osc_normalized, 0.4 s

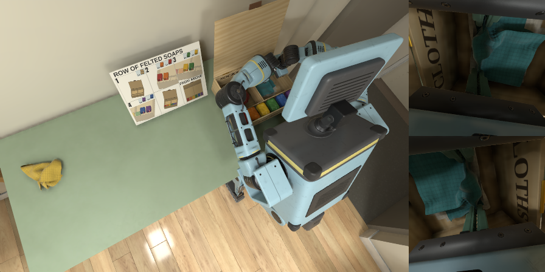R 528 -193 867, 17 4 -99, 98 -6 16, 4. L 538 -92 871, 19 -8 -98, -96 21 -20, 4. Base. Camera 131 556 1868, 22 -23 -95, -46 -88 10

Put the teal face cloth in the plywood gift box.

[0.001, 0.002, 0.002, 0.000, 0.000, 0.000, 0.42, 0.003, -0.001, 0.000, 0.002, 0.019, -0.001, 0.43, 0.000, 0.000, 0.000]
